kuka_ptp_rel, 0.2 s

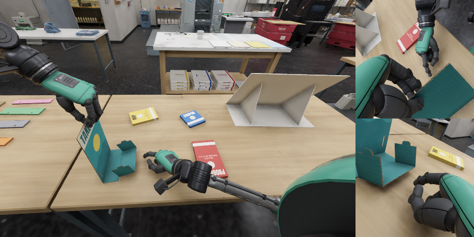R joints -2 43 -34 132 2 -48 59, 392 -68 0, 22 38 -90, 96 9 27, 0, tips 33 78 94, 29 110 121, 6 41 64, -10 38 59, -22 38 55. L joints 73 28 -46 84 97 -102 -58, 480 80 219, 4 4 -100, 37 93 5, 0, tips 14 -39 124, 23 -52 124, 6 -49 124, -10 -43 56, -22 -42 51. Torso joints 290. Base. Camera 114 -34 493, 69 -31 -65, -38 -92 3

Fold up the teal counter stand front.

R: PTP_REL {A1 1.89, A2 -2.24, A3 -2.35, A4 -0.54, A5 -1.92, A6 -3.38, A7 -0.06}
L: PTP_REL {A1 -0.12, A2 0.03, A3 -0.03, A4 -0.03, A5 -0.04, A6 0.07, A7 -0.11}
SET_torso({t1 0.8})
